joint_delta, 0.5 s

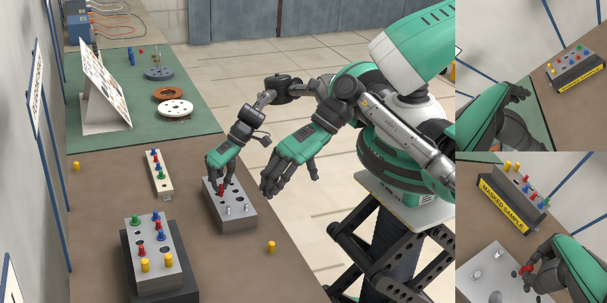R joints 58 64 -53 125 51 -73 46, 485 -196 103, 2 0 -100, 99 16 2, 0, tips 15 36 124, 16 59 125, 7 44 64, -10 41 57, -22 41 51. L joints 117 51 -76 116 81 -96 63, 458 137 331, 0 0 -100, -100 0 0, 96, tips 15 12 123, 21 -106 124, 4 -106 125, -13 -107 122, -28 -104 102. Torso joints 260. Base. Camera 869 822 880, -32 -80 -52, -93 37 0

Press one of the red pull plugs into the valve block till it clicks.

R492494493504486501511499t501512496i502488496m500500499r500502498l500501499
